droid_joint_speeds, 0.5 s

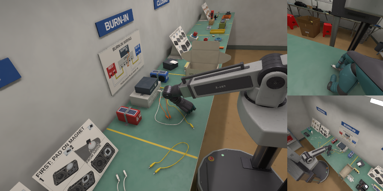R joints 13 67 39 -17 -102 -164, 396 -172 13, -4 -42 -91, -94 31 -10, 9, tips 18 29 104, 17 69 107, 6 36 87, -8 32 79, -18 32 70. Torso joints 702. Base. Camera 375 702 785, 29 -76 -58, -96 -25 -15

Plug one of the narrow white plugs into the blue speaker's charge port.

[0.00, -0.02, -0.009, 0.00, 0.01, 0.01, 0.87, 0.000, 0.000, 0.000, 0.001, -0.005, -0.003, 0.000, 0.000, 0.000, 0.000, 0.000, 0.000, 0.000, 0.000, 0.000, 0.000, -0.001, 0.000, 0.000]
